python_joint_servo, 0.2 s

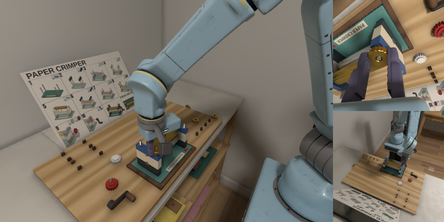R joints -45 25 -21 116 0 48 23, 443 210 934, 0 0 -100, 32 95 0, 25. Torso joints 478. Camera 207 479 1277, 50 -69 -52, -81 -59 2
arm.servo_j([-0.787, 0.428, -0.363, 2.024, 0.001, 0.844, 0.398])
arm.gripper.move(0.025)
torso.move(0.478)

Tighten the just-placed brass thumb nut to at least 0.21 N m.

arm.servo_j([-0.875, 0.455, -0.496, 2.017, 0.085, 0.864, 0.800])
arm.gripper.move(0.000)
